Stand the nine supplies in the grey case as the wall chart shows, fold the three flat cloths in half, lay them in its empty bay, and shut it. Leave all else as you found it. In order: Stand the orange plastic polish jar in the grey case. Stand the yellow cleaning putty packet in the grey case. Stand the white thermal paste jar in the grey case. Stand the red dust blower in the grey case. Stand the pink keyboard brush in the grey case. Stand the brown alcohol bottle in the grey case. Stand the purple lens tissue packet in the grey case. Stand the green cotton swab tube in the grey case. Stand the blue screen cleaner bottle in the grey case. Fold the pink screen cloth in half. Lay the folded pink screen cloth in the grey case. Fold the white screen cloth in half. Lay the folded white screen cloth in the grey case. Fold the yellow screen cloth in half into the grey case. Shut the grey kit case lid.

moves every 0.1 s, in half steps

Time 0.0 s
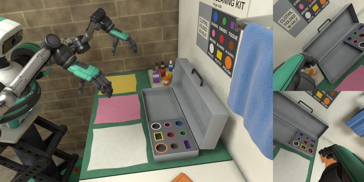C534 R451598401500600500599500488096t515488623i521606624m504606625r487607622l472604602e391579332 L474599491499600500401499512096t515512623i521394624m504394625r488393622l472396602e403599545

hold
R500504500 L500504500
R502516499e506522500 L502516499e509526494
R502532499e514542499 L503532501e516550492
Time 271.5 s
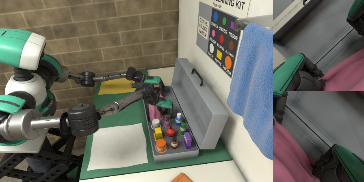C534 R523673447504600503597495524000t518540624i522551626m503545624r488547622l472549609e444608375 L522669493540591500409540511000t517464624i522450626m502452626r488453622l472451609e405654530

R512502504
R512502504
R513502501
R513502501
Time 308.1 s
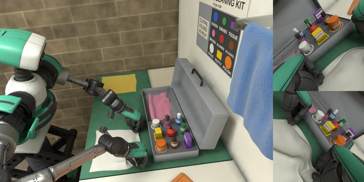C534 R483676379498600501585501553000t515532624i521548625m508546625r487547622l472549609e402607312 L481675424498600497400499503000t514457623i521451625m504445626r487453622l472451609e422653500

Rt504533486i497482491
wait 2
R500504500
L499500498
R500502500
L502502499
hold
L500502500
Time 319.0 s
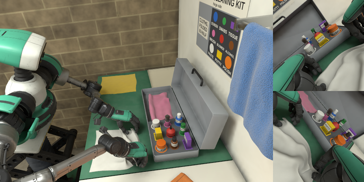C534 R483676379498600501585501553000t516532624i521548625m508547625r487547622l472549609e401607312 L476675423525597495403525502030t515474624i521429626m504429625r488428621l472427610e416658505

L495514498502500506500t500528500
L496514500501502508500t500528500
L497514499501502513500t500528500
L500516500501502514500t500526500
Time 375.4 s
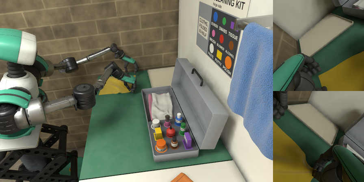C534 R476674519500600507598499520000t517537624i522551625m508548625r487547621l473549609e430619427 L476669569497600498400497496040t515481624i521426625m504426625r487426621l473423609e372637556

hold
L499502498
L501508497500502500500
R499500498 L505512496
L507516495500502500500
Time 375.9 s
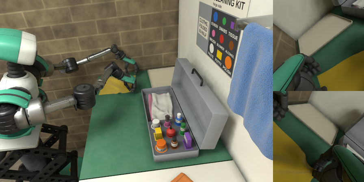C534 R476674519500600507598499520000t517537624i522551625m508548625r487547621l473549609e430619427 L476671569497600498400497497040t515481624i521426625m504426625r487426621l473423609e373637555

L505518496
L503518497
L502514499
L500510500500502500500
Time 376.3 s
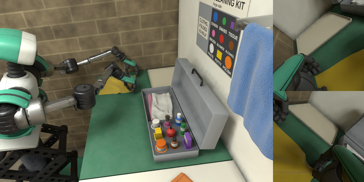C534 R476674519500600507598499520000t517537624i522551625m508548625r487547621l473549609e430619427 L477674568497600498400497498040t515481624i521426625m504426625r487426621l473423609e373638554

L497506499
L499502498
hold
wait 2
L500502500
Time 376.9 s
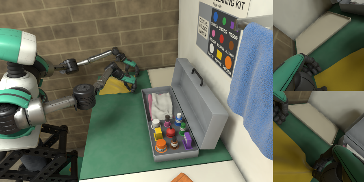C534 R476674519500600507598499520000t517537624i522551625m508548625r487547621l473549609e430619427 L477675568497600498400497499040t515481624i521426625m504426625r487426621l473423609e373639554

L498504501
L498506501
L500506500
L499508498
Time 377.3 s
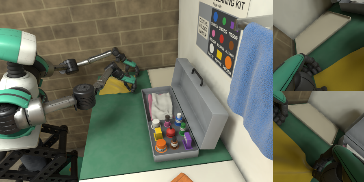C534 R476674518500600507598499520000t517537624i522551625m508548625r487547621l473549609e430619427 L477676568497600498400497499040t515481624i521427625m504426625r487426621l473423609e373639554

L499510498
L499510498500500500500
Li500499500
Lt500499500
hold
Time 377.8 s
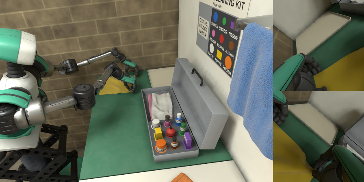C534 R476674518500600507598499520000t517537624i522551625m508548625r487547621l473549609e430619427 L477676568498600498400498498040t515481624i521426625m504426625r487426621l473423609e373639554

hold
Lm500500501
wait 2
L498510501t500494500i500504500m500505500r500505500l500504500
Lt500495500
L496510500t500494500i500504500r500505500l500504500
Lt500498500i500504500m500505500r500505500l500504500
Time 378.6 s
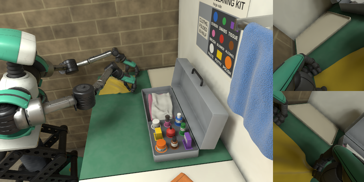C534 R476674518500600507598499520000t517537624i522551625m508548625r487547621l473549609e430619427 L477676568498600498400498499035t514480625i521430625m504430625r487431621l473427609e372639554

L496510500i500504500m500505500l500504500
Li500504500m500505500r500505500l500505500
L496510501i500505500m500505500r500505500l500505500
Lt501500500i500504500m500505500r500505500l500505500
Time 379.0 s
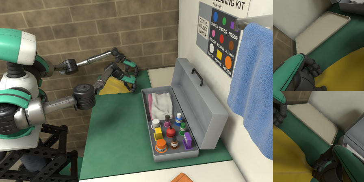C534 R476674518500600507598499520000t517537624i522551625m508548625r487547621l473549609e430619427 L477676568498600498400498499030t514479625i521435625m504434625r487437621l473433609e372639554

L494510500i500505500m500505500r500505500l500506500
Li500506500m500505500r500505500l500506500
L494510500i500507500m500505500r500505500l500506500
L494510500i500509499m500505500r500505500l500506500
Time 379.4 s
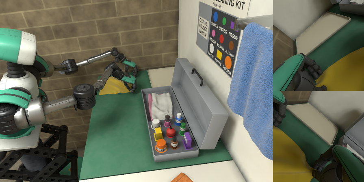C534 R476674518500600507598499520000t517537624i522551625m508548625r487547621l473549609e430619427 L476676568499600498400499498026t515479625i521436627m504440625r487443621l472441610e371639555

Li500511499m500505500r500505500l500506500
L494512500i500512498m500506500r500505500l500506500
Li500512498m500506500r501505500l500506500
Li500506498m500506500r501505500
